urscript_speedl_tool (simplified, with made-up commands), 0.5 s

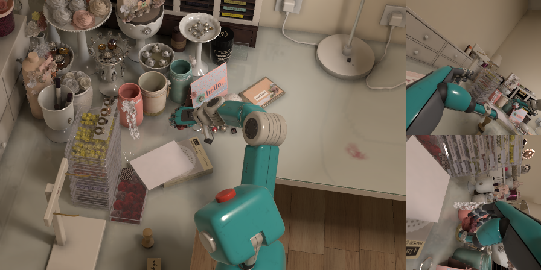R 20 1476 1160, -13 92 37, -99 -14 1, 25, tips 9 13 82, 14 47 83, 3 49 83, -8 43 80, -18 44 72. L -97 1424 631, 30 -16 94, 95 17 -28, 63, tips 10 8 81, 14 -69 82, 3 -70 83, -8 -70 80, -19 -69 68. Camera 1603, 4 79 61, 100 -6 0

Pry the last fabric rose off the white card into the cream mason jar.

right: speedl(in_tool([-0.104, 0.062, 0.003, -0.17, -0.07, 0.69]), a=5)
right: rq_move(212)
right: set_thumb([0.000, 0.000, 0.000])
right: set_index([0.000, 0.000, 0.000])
right: set_middle([0.000, 0.000, 0.000])
right: set_ring([0.000, 0.000, 0.000])
right: set_little([0.000, 0.000, 0.000])
left: speedl(in_tool([0.000, 0.000, 0.000, 0.00, 0.00, 0.00]), a=5)
left: rq_move(0)
left: set_thumb([0.000, 0.000, 0.000])
left: set_index([0.000, 0.000, 0.000])
left: set_middle([0.000, 0.000, 0.000])
left: set_ring([0.000, 0.000, 0.000])
left: set_little([0.000, 0.000, 0.000])
